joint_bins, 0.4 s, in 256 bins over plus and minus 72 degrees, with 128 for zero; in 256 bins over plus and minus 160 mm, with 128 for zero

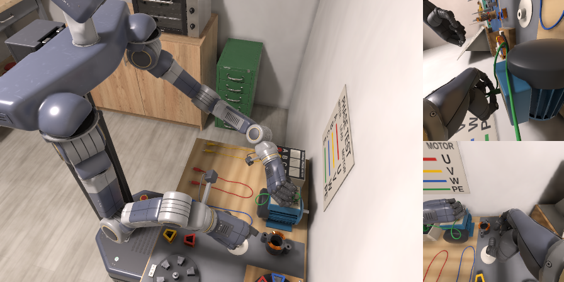R joints 36 22 -20 114 31 -88 30, 508 -221 1009, 20 54 -82, 94 -34 0, 9, tips 17 30 106, 18 64 108, 6 44 74, -10 41 66, -21 39 60. L joints 11 46 -54 66 75 -29 -111, 659 -85 967, 87 -26 -42, 25 97 -8, 0, tips 16 -37 105, 19 -57 108, 7 -45 62, -10 -44 55, -22 -42 51. Torso joints 612. Base. Camera 498 -593 1743, -14 66 -74, 97 23 1

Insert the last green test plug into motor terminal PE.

128 128 128 128 128 128 128 24 128 128 128 128 128 128 128 128 128 128 128 128 128 128 128 128 128 128 128 128 128 127 16 125 153 143 123 103 143 128 129 135 128 131 135 128 130 134 128 128 128 128
